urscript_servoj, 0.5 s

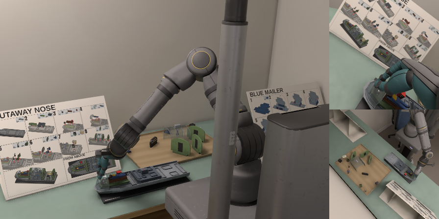R joints -2 39 54 121 75 -46 -46, 379 321 82, 1 22 -98, 100 0 1, 0, tips 19 34 104, 19 42 105, 5 36 55. Torso joints 576. Base. Camera -663 618 710, 84 -43 -34, -45 -89 2
servoj([-0.0387, 0.6871, 0.9500, 2.1175, 1.3161, -0.8023, -0.8107])
rq_move(255)
set_thumb([0.019, 0.034, 0.104])
set_index([0.019, 0.042, 0.105])
set_middle([0.005, 0.036, 0.055])
set_torso([0.576])
set_base([0.000, 0.000, 0.0000])

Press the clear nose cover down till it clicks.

servoj([-0.0135, 0.6384, 0.9772, 2.1255, 1.3885, -0.7950, -0.8640])
set_thumb([0.014, 0.045, 0.101])
set_index([0.016, 0.031, 0.101])
set_middle([0.005, 0.037, 0.053])
set_torso([0.575])
set_base([0.000, 0.000, -0.0002])
